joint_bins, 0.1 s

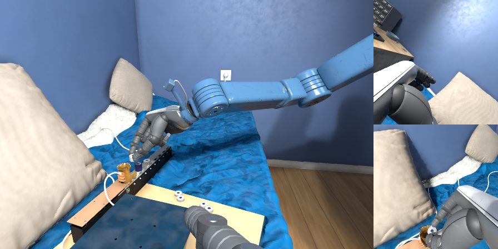R joints 45 28 -55 86 5 -65 119, 938 -151 156, 52 42 -74, 63 -78 0, 8, tips 21 46 176, 22 86 178, 9 64 89, -15 60 79, -31 60 72. L joints -4 15 8 122 20 -32 75, 740 319 311, 76 -62 -18, -64 -75 -13, 136, tips 21 15 175, 30 -148 177, 6 -149 178, -18 -150 173, -40 -147 146. Torso joints 255. Camera 666 418 447, 19 -93 -32, -98 -19 -2

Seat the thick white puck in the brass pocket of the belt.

129 125 128 122 127 131 127 0 128 128 128 128 128 128 128 128 128 128 128 128 128 128 128 128 128 128 128 128 128 128 255 128 128 128 128 128 128 128 128 128 128 128 128 128 128 128 128
